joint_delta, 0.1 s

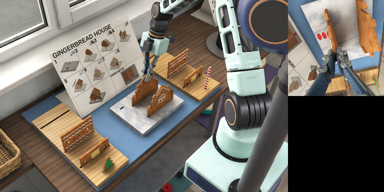R joints 36 42 20 97 4 50 -113, 515 -106 154, -1 30 -95, -100 0 1, 6. Torso joints 427. Base. Camera -178 627 1052, 49 -51 -71, -72 -70 0

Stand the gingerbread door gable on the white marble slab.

R500501500500500499500528 B500500500
